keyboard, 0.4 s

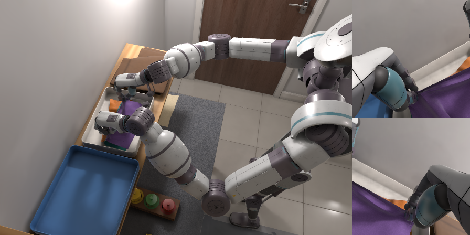R -210 1108 892, -29 96 0, -93 -28 23, 0, tips 21 41 153, 29 57 153, 7 56 152. L -255 1105 710, -26 96 13, 93 28 -22, 0, tips 21 -41 152, 29 -58 153, 6 -56 151. Base. Camera 1522, 3 82 58, 100 -4 0

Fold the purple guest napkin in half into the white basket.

R> d2 f7 k1 l3 L> d1 f7 s1 k1 l3
